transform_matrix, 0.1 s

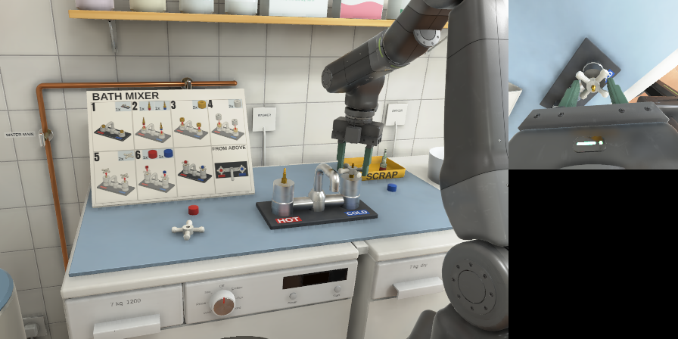R 421 -323 122, 0 0 -100, -99 -11 0, 52. Base. Camera 71 589 471, 54 -76 -36, -81 -59 3
matrix: 0.113 -0.994 0.001 0.421 -0.994 -0.113 -0.003 -0.323 0.003 -0.001 -1.000 0.122; gripper: 0.052
base: 0.000 0.000 0.000

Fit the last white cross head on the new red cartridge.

matrix: 0.113 -0.994 0.002 0.421 -0.994 -0.113 -0.004 -0.322 0.004 -0.001 -1.000 0.130
